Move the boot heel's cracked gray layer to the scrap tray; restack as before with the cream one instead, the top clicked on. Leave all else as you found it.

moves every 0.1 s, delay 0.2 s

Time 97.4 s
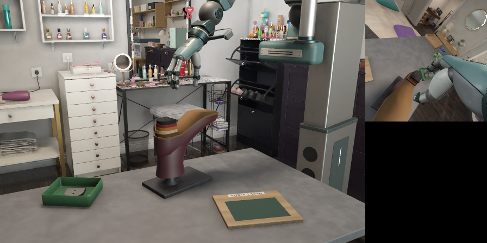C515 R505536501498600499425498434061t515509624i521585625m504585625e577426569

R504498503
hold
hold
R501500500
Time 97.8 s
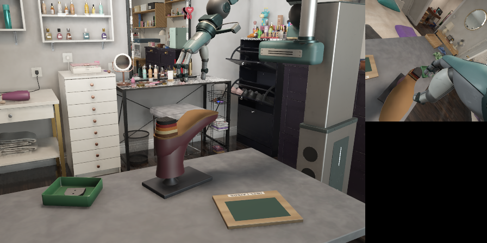C515 R509534505499600499425499434061t515509624i521585625m504585625e579424570

hold
hold
hold
hold
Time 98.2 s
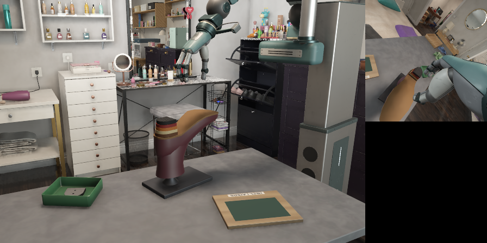C515 R509534505499600500425499434061t515509624i521585625m504585625e579424570

hold
hold
hold
hold
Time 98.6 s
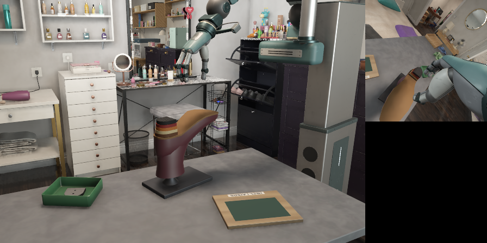C515 R509534505499600500425499434061t515509624i521585625m504585625e579424570

done
